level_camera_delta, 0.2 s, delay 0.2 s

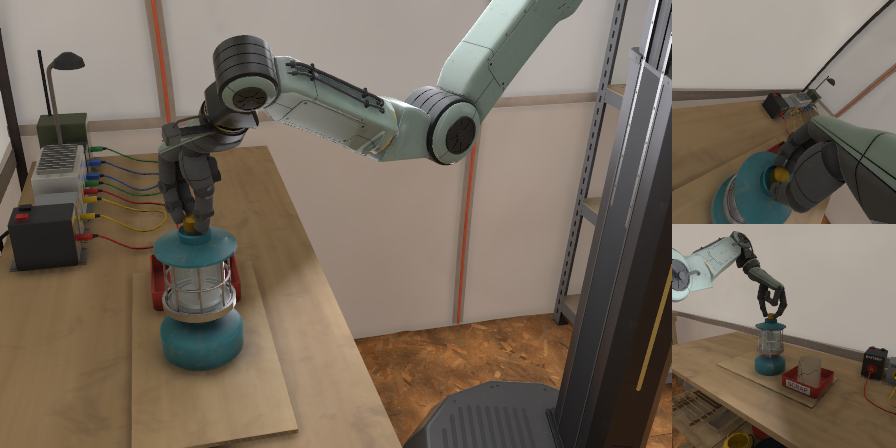R -195 456 896, 0 100 0, -64 0 77, 22, tips 18 34 149, 31 76 150, 8 75 150, -13 52 67. Base. Camera 698, 1 46 89, 100 -2 0

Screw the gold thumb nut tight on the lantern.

R500500501499425500509t501495500i500505500m500506500r500499502 B500500500
